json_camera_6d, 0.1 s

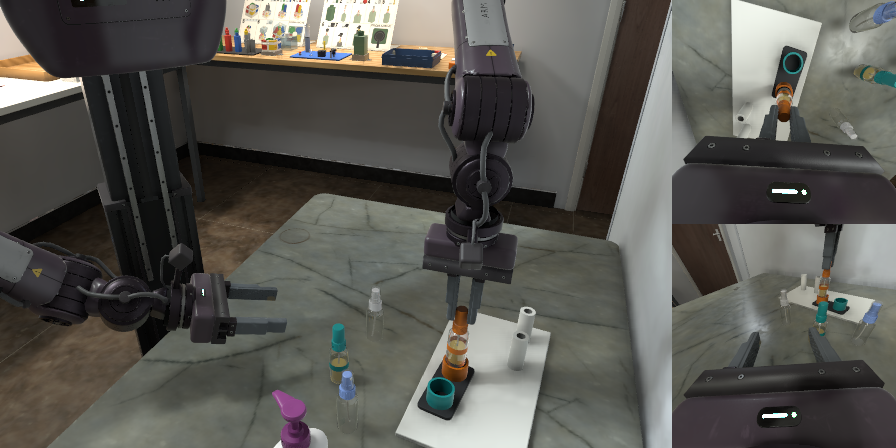R -95 128 777, 93 9 35, 27 45 -85, 70. L 174 121 707, 2 88 48, -94 -15 31, 16. Base. Camera 573, -1 -88 -47
{"right": {"position": [-0.095, 0.128, 0.777], "rotation": [0.231, -0.887, -0.400, 0.272, 0.453, -0.849], "gripper": 0.070}, "left": {"position": [0.174, 0.121, 0.707], "rotation": [-0.343, 0.460, -0.819, -0.939, -0.150, 0.309], "gripper": 0.016}, "base": [0.000, 0.000, 0.000]}

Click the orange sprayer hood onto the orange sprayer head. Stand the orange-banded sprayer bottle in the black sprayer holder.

{"right": {"position": [-0.095, 0.128, 0.776], "rotation": [0.231, -0.887, -0.400, 0.272, 0.453, -0.849], "gripper": 0.070}, "left": {"position": [0.175, 0.122, 0.708], "rotation": [-0.384, 0.443, -0.810, -0.923, -0.175, 0.342], "gripper": 0.010}, "base": [0.000, 0.000, 0.000]}
